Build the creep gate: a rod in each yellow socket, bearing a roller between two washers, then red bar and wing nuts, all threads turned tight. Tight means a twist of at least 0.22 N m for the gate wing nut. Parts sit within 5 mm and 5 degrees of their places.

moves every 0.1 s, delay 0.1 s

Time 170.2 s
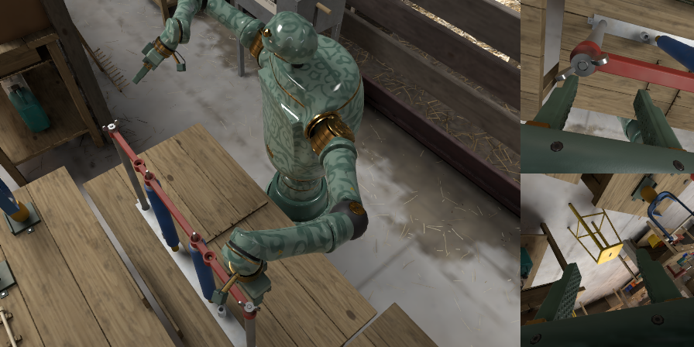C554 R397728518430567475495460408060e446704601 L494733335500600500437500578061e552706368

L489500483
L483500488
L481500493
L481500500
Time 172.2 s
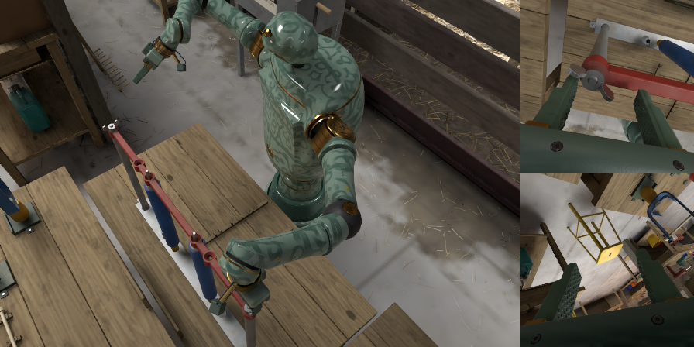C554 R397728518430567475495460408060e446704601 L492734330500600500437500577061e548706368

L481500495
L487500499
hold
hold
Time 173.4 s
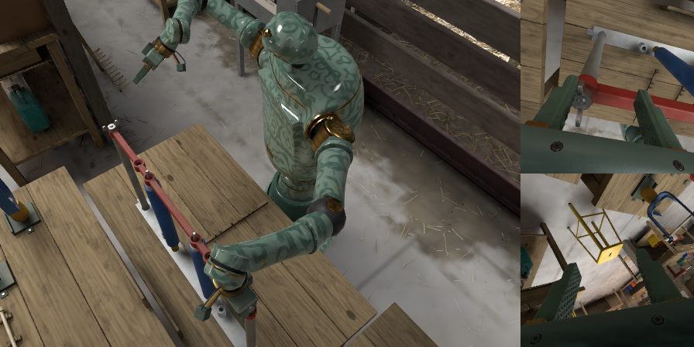C554 R397728517430567475495460408060e446704601 L486734328500600500437500578061e539705370

L490500509
L491500515
L496500518
L504499519
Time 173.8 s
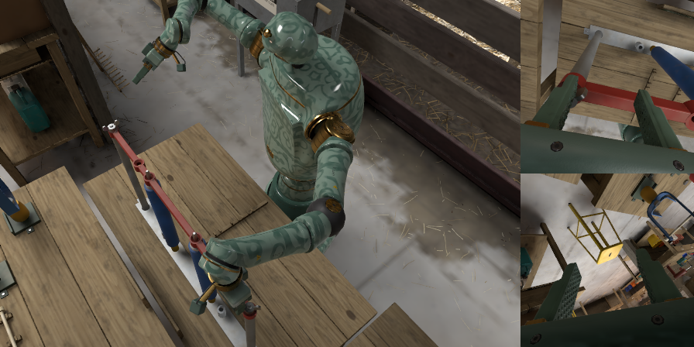C554 R397728517430567475495461408060e446704601 L483734332500600499437501578061e539705370

L511499518
L517499514
L519500509
L520500502
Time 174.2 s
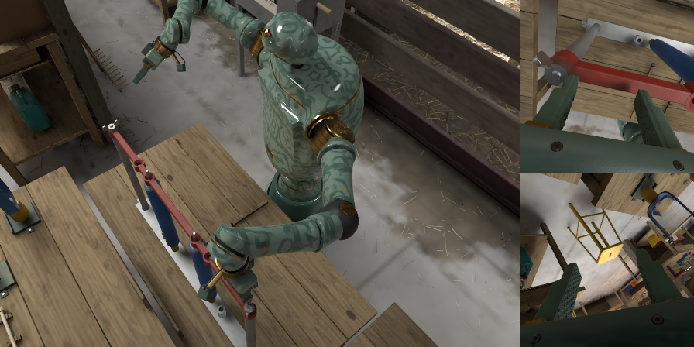C554 R396728517430567475495461408060e446704601 L488734338500600499437501578061e547706368

L518500496
L514499489
L508499484
L502500482
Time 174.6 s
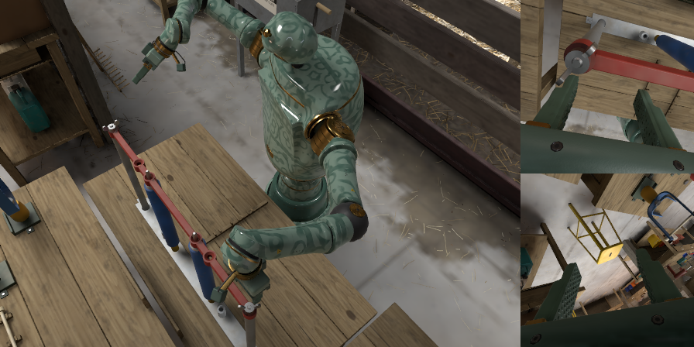C554 R396728518430567475495460408060e446704601 L494734336500600500437500578060e552707368

L495500481
L488501484
L483500488
L481500494
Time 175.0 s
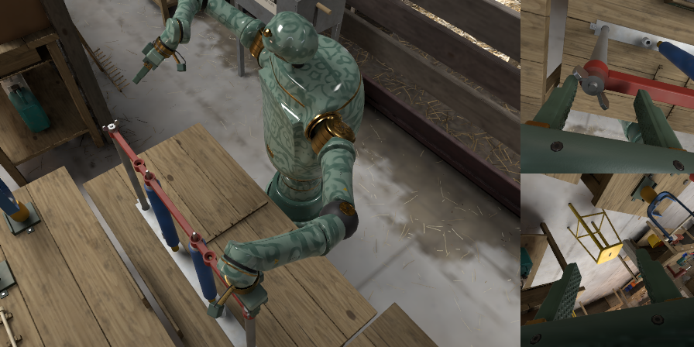C554 R397728517430567475495460408060e446704601 L491734329500600500437500577061e546706368

L481500500
L484500507
L488499513
L495499517
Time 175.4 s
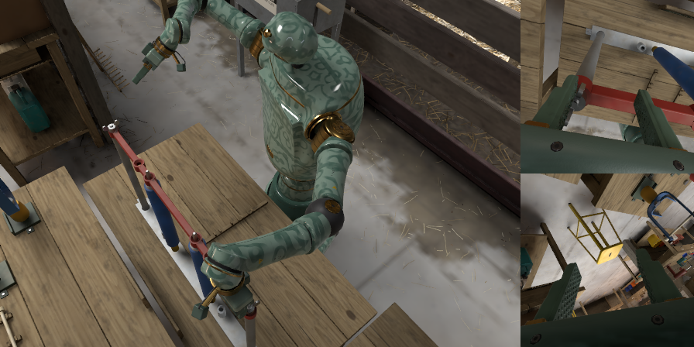C554 R397728517430567475495461408060e446704601 L484734330501600500437501577061e538705370

L502499520
L509499518
L515500516
L518500511
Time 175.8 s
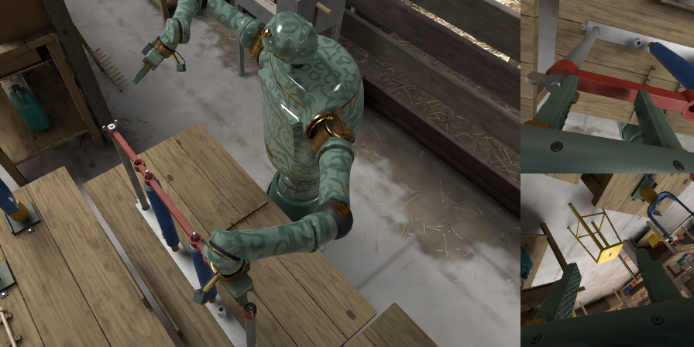C554 R396728517430567475495461408060e446704601 L485734337500600499437501578061e543706369

L519498506
L510493502
L500488501e497486503
L494486500
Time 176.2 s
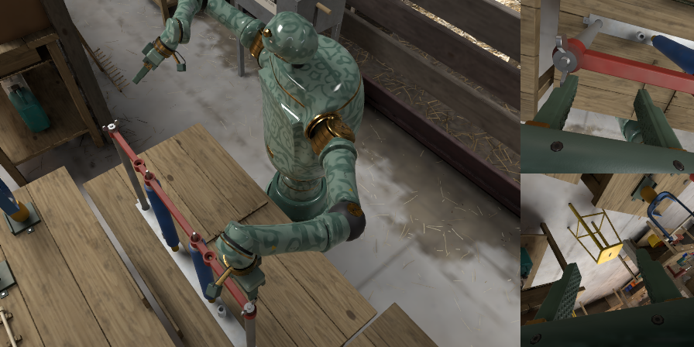C554 R397728517430567475495460408060e446704601 L491733339500600500437500578061e551707368

L494487499
L500493493
L506497486
L510499480
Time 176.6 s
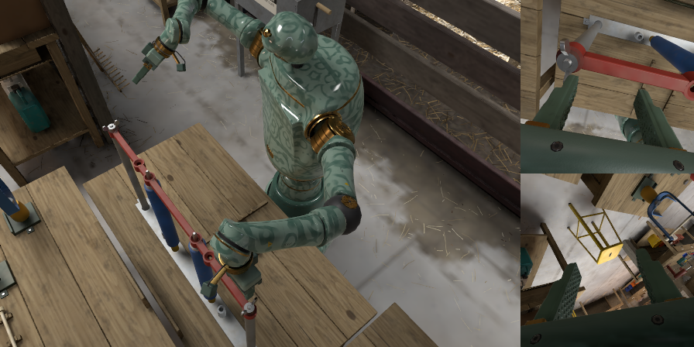C554 R397728518430567475495460408060e446704601 L489729337500600500437500578061e548702369

L512499477
L511498479
L509498482
L505499490
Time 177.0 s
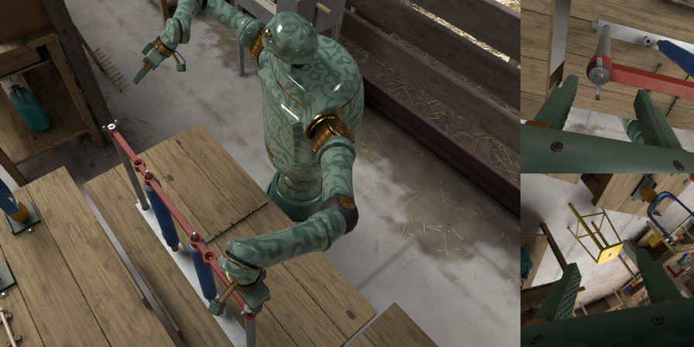C554 R397728517430567475495460408060e446704601 L494728328500600500437500578061e546702369

hold
hold
hold
L500499500500485500500
L500499500500469500500
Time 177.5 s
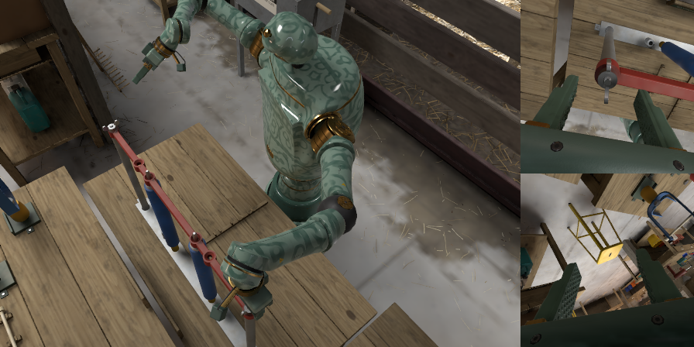C554 R397728518430567475495460408060e446704601 L494728327500600500437500578061e545702369

L500499500499456501500
L501499501499448501500
L501499501499443501500
L501500501500442500500
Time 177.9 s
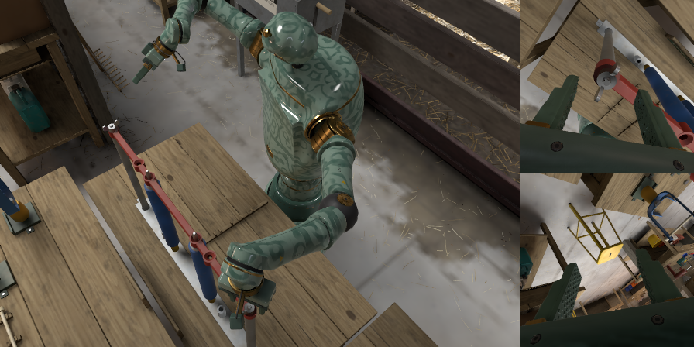C554 R397728517430567475495460408060e446704601 L494728326500600500405500531061e546700370

L500500500500442500500e502489505
L500499500499442500500
L501498500499442501500
L501499500499442501500e502498501
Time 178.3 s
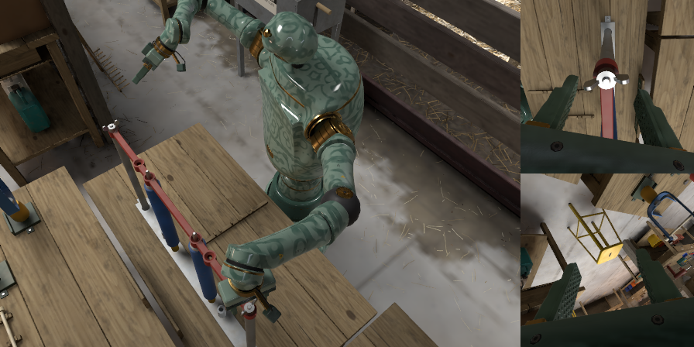C554 R397728517430567475495461408060e446704601 L494728326500600500413500450061e546696371

L501500500499442500500
L500500500500443500500e499503500
L500499501499443501500
L501500501499443500500e501501500
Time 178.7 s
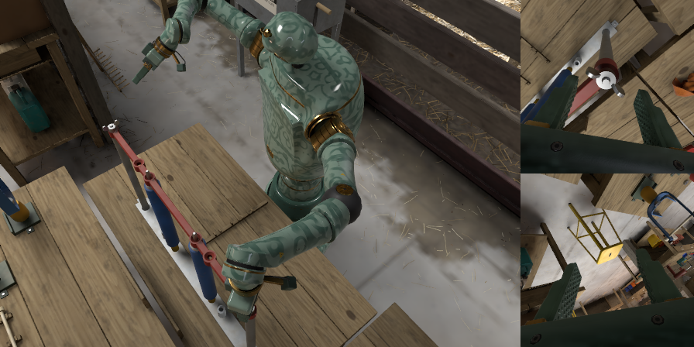C554 R397728517430567475495461408060e446704601 L494728326500600500479500402061e546695372

L501501500500445500500
L500504500500451501500e500502499
L500511500499468501500e505508496
L501517501500486500500e507513495
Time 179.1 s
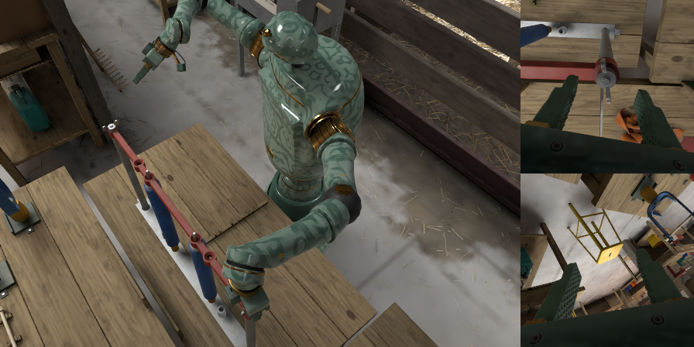C554 R397728518430567475495460408060e446704601 L494729326500600500553500415061e547695372

L501518500e506513496
L501515500
L500509500
hold
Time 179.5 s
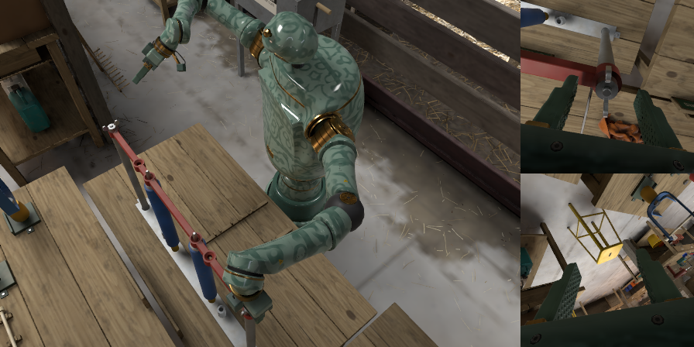C554 R397728517430567475495461408060e446704601 L494736326500600500563500423061e549700370

hold
hold
L501499501500500500460
L501499501500500500460
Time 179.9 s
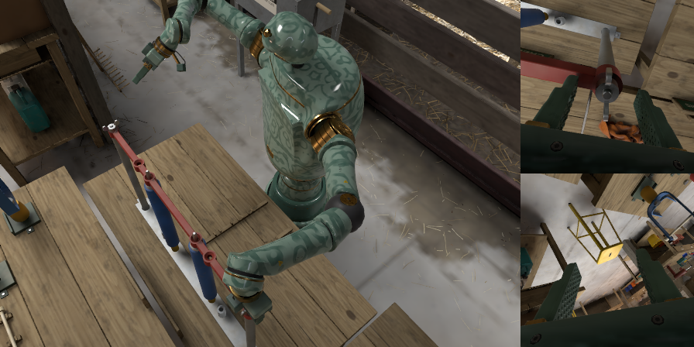C554 R397728517430567475495460408060e446704601 L494737326500600500563500423059e549701370

L501500500500500500460
L500500500500500500490
L500500500500500500490
L500500500500500500490
hold
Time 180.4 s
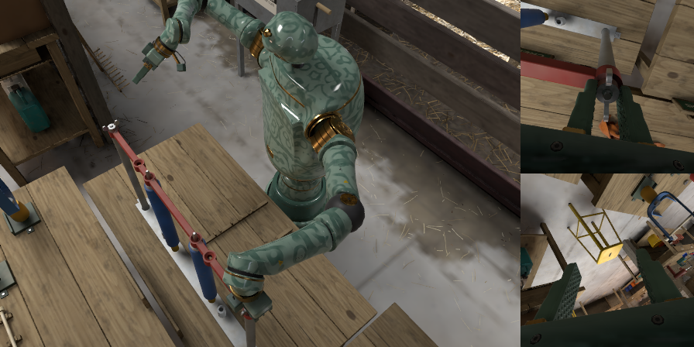C554 R397728518430567475495460408060e446704601 L494737327500600500563500423023e549700370

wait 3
L500500500500512500500
L500500500500524500500
L500500500500530500500
L500500500500530500500
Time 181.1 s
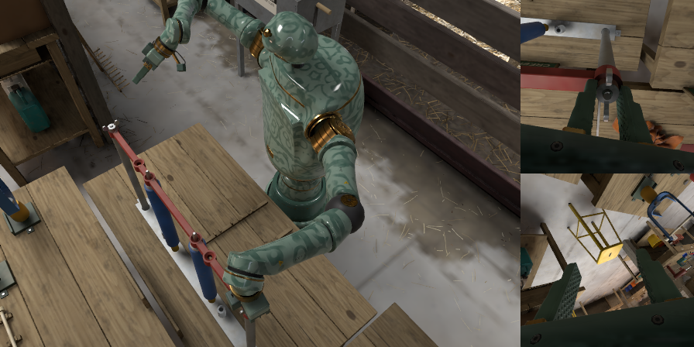C554 R397728518430567475495460408060e446704601 L494737327500600500545500411023e549701369

L500500500500531500500
L500500500501530500500
L500500500501530500500
L500500500501530500500
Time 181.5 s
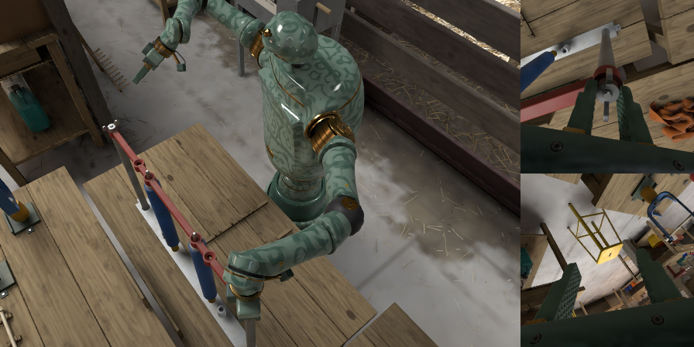C554 R397728518430567475495460408060e446704601 L494737327500600500503500400023e549703369

L500500500500530500500
L500500500500529500500
L500500500501530499500
L500500500501530499500
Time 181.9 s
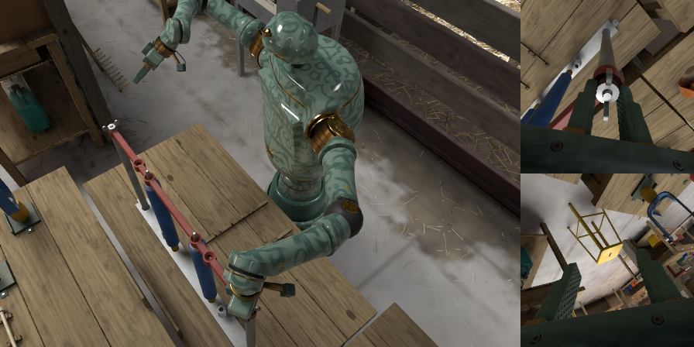C554 R397728518430567475495460408060e446704601 L494737327500600499461499408023e549705368

L500500499500530500500
L500500499500530500500
L500500499500530500500
L500500499501530500500
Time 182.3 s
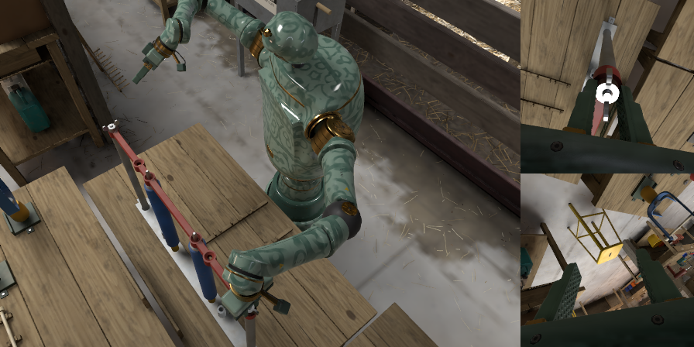C554 R397728518430567475495460408060e446704601 L494737327500600500426500433023e548706368

L500500499500531500500
L499500500500530500500
L500500500500523500500
L500500500500515500500
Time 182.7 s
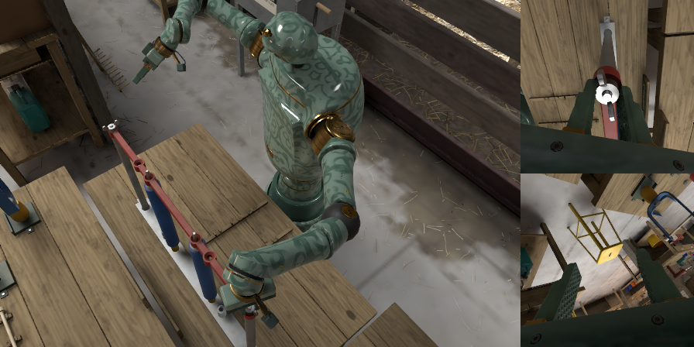C554 R397728518430567475495460408060e446704601 L495737327500600500405500469023e548708368

L500500500500511500500
L500500500500510500500
L499500500500511500500
L500500500500512500500
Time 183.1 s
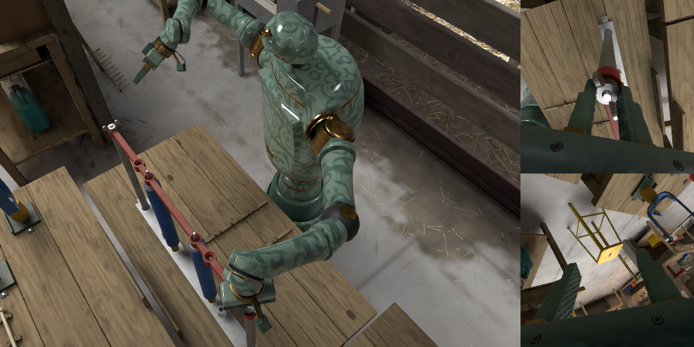C554 R397728518430567475495460408060e446704601 L495737327500600500401500484022e547709368

L500500500500519500500
L500500500500526500500e501499500
L500500500500493500500e500499500
hold
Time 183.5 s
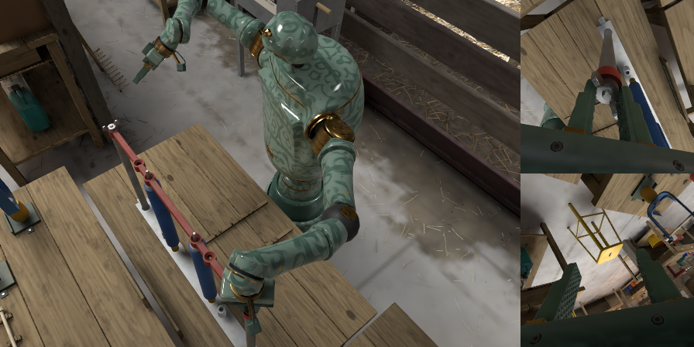C554 R397728518430567475495460408060e446704601 L495737327500600500400500506022e548709368

hold
hold
hold
L500500500500498500540
L500500500500499500540
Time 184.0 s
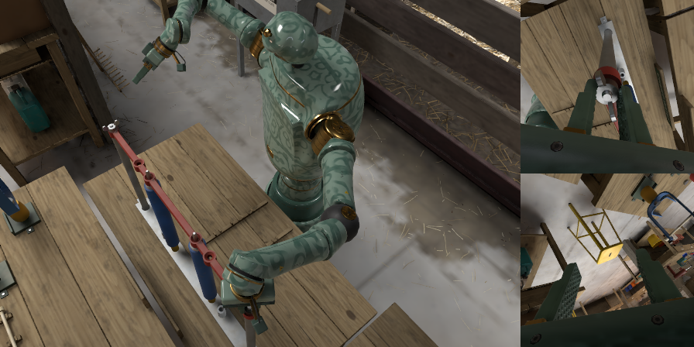C554 R397728517430567475495461408060e446704601 L495737326500600500400500491022e547709368

L500500500500499500536
hold
hold
hold
L500497500
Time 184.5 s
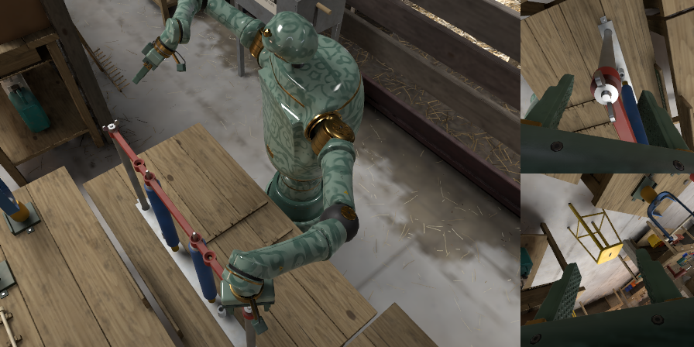C554 R397728517430567475495460408060e446704601 L494737326500600500400500490069e547709368

L501493500
L502488502
L503481506
L506477513499500500500e511486503
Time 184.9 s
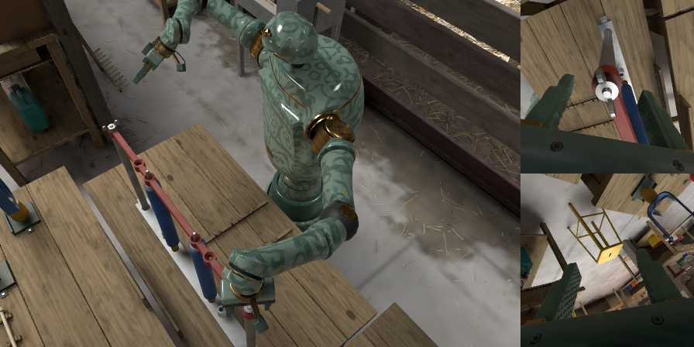C554 R397728517430567475495461408060e446704601 L495734327500600500400500490069e547708368

L512479525498500501500e527486502
L516486531495500503500e540496501
L516495529490500505500e542508500
L511500522484500508500
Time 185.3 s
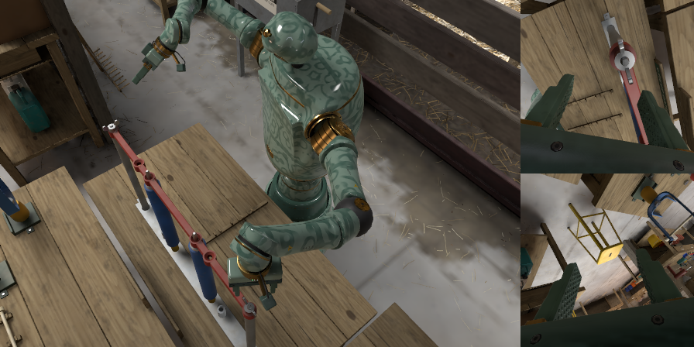C554 R397728518430567475495461408060e446704601 L499726335498600496400498490069e557703369

L507503514479500511500
L504503509476500513500
L503503507474500513500
L503502506475500512500
